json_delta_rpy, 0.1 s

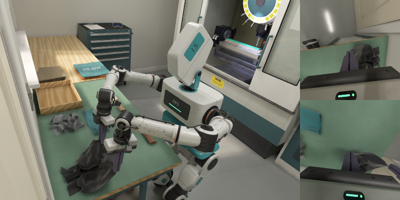R 549 -83 110, 10 0 -99, -8 100 -1, 3. L 567 113 113, 11 -5 -99, 99 -9 12, 3. Base. Camera 850 662 837, -53 -67 -51, -81 58 8

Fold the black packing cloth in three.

{"right": {"position": {"x": -10.4, "y": -2.4, "z": 16.2}, "rotation": {"roll": -0.2, "pitch": -0.5, "yaw": -0.7}, "grip": 0.04}, "left": {"position": {"x": -10.1, "y": -0.8, "z": 13.5}, "rotation": {"roll": 0.6, "pitch": -0.3, "yaw": 0.1}, "grip": 0.01}}
